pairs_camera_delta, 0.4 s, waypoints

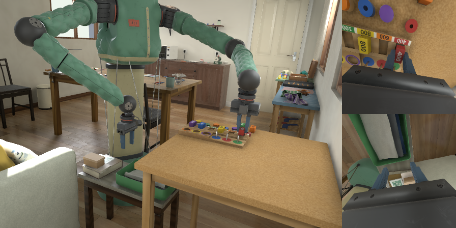R -220 151 1267, -5 96 28, -46 23 -86, 60. L 302 65 1060, -4 96 28, 89 16 -42, 21. Base. Camera 1151, 5 -96 -28

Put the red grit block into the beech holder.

R: position x=+0 y=+0 z=+0 | L: position x=-1 y=+5 z=+1 grip=-5 | base forward=+0 left=+0 turn_left=+0.0
